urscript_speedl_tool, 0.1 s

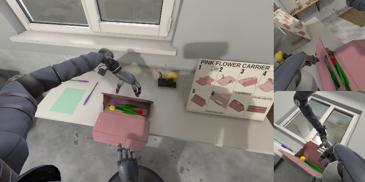R -71 575 128, -24 47 85, -13 -89 45, 24, tips 15 20 124, 15 74 125, 7 43 74, -10 40 66, -21 39 60. L -51 493 398, -4 98 -19, -99 0 17, 96, tips 15 12 123, 21 -104 125, 4 -106 125, -12 -107 122, -28 -104 102. Base. Head 8 50. Camera 1365, 0 77 64, 100 0 0

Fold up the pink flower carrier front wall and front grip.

speedl(in_tool([0.011, -0.135, 0.023, -0.05, 0.00, 0.02]), a=5) # right
rq_move(192) # right
set_thumb([0.000, 0.000, 0.000]) # right
set_index([0.000, 0.000, 0.000]) # right
set_middle([0.000, 0.000, 0.000]) # right
set_ring([0.000, 0.000, 0.000]) # right
set_little([0.000, 0.000, 0.000]) # right
speedl(in_tool([0.011, -0.001, 0.009, 0.00, 0.00, 0.00]), a=5) # left
rq_move(0) # left
set_thumb([0.000, 0.000, 0.000]) # left
set_index([0.000, 0.000, 0.000]) # left
set_middle([0.000, 0.000, 0.000]) # left
set_ring([0.000, 0.000, 0.000]) # left
set_little([0.000, 0.000, 0.000]) # left
set_base([0.000, 0.000, 0.00])
set_head([0.00, 0.00])
